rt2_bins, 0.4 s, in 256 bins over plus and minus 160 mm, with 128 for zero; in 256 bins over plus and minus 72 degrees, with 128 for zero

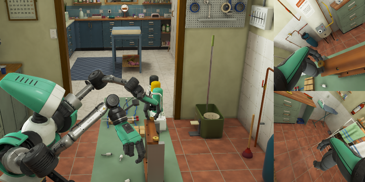R 604 -221 351, 0 0 -100, 81 -59 0, 44, tips 15 17 124, 24 76 125, 7 76 125, -10 40 66, -21 39 60. L 584 258 277, 0 1 -100, -89 -46 0, 21, tips 15 -29 124, 24 -65 126, 6 -65 125, -10 -41 65, -21 -39 59. Base. Camera 837 -1123 984, -22 90 -37, 97 23 -1

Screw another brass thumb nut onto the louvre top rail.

0 128 128 128 128 128 128 139 128 128 128 128 128 128 128 128 128 128 128 128 128 128 128 128 128 128 128 129 50 242 128 124 127 128 131 127 127 130 127 128 128 126 128 128 126 128 128 128
